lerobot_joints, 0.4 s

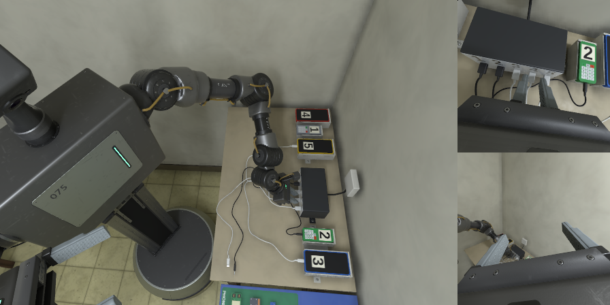R joints 100 51 -48 142 -42 -7 -71, 389 -67 746, 36 93 -7, 86 -30 41, 110. L joints 26 57 -67 104 -20 -65 119, 469 437 78, 51 32 -80, 54 -84 0, 23. Torso joints 914. Base. Camera 569 10 1104, -37 36 -86, 78 62 -7
{"right_j1.pos": 99.8, "right_j2.pos": 50.9, "right_j3.pos": -47.7, "right_j4.pos": 142.2, "right_j5.pos": -42.4, "right_j6.pos": -6.9, "right_j7.pos": -71.2, "right_grip.pos": 100, "left_j1.pos": 26.4, "left_j2.pos": 57.4, "left_j3.pos": -67.5, "left_j4.pos": 104.3, "left_j5.pos": -19.5, "left_j6.pos": -64.9, "left_j7.pos": 119.2, "left_grip.pos": 21, "t1.pos": 914.0, "forward.pos": 0.0, "left.pos": 0.0, "turn_left.pos": 0.0}

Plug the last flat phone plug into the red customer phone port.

{"right_j1.pos": 99.7, "right_j2.pos": 51.0, "right_j3.pos": -47.8, "right_j4.pos": 142.2, "right_j5.pos": -42.4, "right_j6.pos": -6.9, "right_j7.pos": -71.2, "right_grip.pos": 100, "left_j1.pos": 30.9, "left_j2.pos": 61.1, "left_j3.pos": -84.8, "left_j4.pos": 118.1, "left_j5.pos": 14.8, "left_j6.pos": -66.2, "left_j7.pos": 86.9, "left_grip.pos": 21, "t1.pos": 914.0, "forward.pos": -0.2, "left.pos": 0.1, "turn_left.pos": 0.0}
